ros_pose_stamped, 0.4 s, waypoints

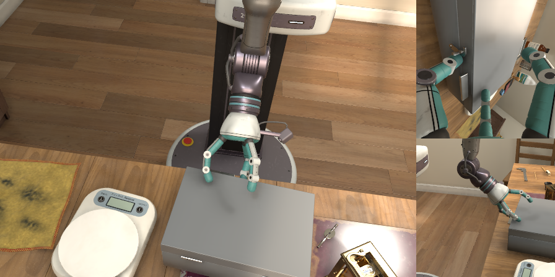R 515 -8 99, 76 -1 -65, 57 -46 68, 82, tips 0 -41 123, 50 29 124, -39 22 123. Camera 949 -30 703, -66 -5 -75, -13 99 5
pose: {position: {x: 0.5149, y: -0.0081, z: 0.0991}, orientation: {x: 0.777, y: 0.468, z: 0.356, w: 0.223}}
gripper: {position: 0.0825}
thumb: {thumb_x: 0.0000, thumb_y: -0.0412, thumb_z: 0.1234}
index: {index_x: 0.0501, index_y: 0.0289, index_z: 0.1236}
middle: {middle_x: -0.0388, middle_y: 0.0224, middle_z: 0.1227}

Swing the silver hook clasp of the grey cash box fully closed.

pose: {position: {x: 0.5159, y: -0.0068, z: 0.0926}, orientation: {x: 0.763, y: 0.514, z: 0.320, w: 0.228}}
gripper: {position: 0.0847}
thumb: {thumb_x: 0.0000, thumb_y: -0.0442, thumb_z: 0.1234}
index: {index_x: 0.0502, index_y: 0.0291, index_z: 0.1236}
middle: {middle_x: -0.0388, middle_y: 0.0226, middle_z: 0.1232}
